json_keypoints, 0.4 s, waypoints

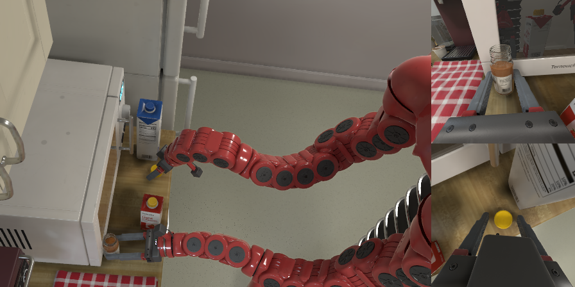R 701 -220 17, 36 -19 -91, -48 -88 0, 59. L 788 61 43, 96 5 -26, 5 -100 0, 42. Camera 645 564 1280, -8 -58 -81, -99 -5 14
{"right": {"points": [658.1, -197.0, 127.1, 720.0, -185.7, 17.6, 681.9, -254.9, 17.4]}, "left": {"points": [672.2, 55.6, 73.8, 789.5, 30.3, 42.8, 786.4, 92.2, 42.6]}}

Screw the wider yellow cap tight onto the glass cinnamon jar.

{"right": {"points": [657.5, -197.0, 126.6, 710.2, -202.5, 17.0, 690.6, -238.2, 17.0]}, "left": {"points": [672.2, 56.2, 74.2, 789.2, 35.9, 43.3, 786.6, 88.0, 43.1]}}
